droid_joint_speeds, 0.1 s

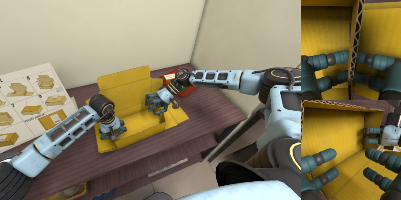R joints 84 66 -105 95 -39 55 92, 465 -190 90, -1 77 -64, 1 64 77, 40, tips 19 -28 112, 19 28 112, -19 28 113, -19 -28 113. L joints 58 11 -73 81 -123 93 153, 464 1 4, 0 1 -100, 1 100 1, 0, tips 18 5 106, 19 -8 106, -19 -7 106, -19 6 106. Torso joints 675. Base. Camera 124 -35 574, 61 -28 -74, -42 -91 0

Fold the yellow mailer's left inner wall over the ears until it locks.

[-0.02, -0.01, 0.00, -0.01, 0.00, -0.01, -0.01, 0.64, 0.000, 0.000, 0.000, 0.000, 0.000, 0.000, 0.000, 0.000, 0.000, 0.000, 0.000, 0.000, 0.04, 0.00, 0.03, 0.04, 0.03, 0.06, 0.02, 0.99, 0.000, 0.022, -0.006, 0.000, -0.023, -0.006, 0.000, -0.021, -0.005, 0.000, 0.022, -0.007, 0.002, 0.000, -0.001, -0.01]
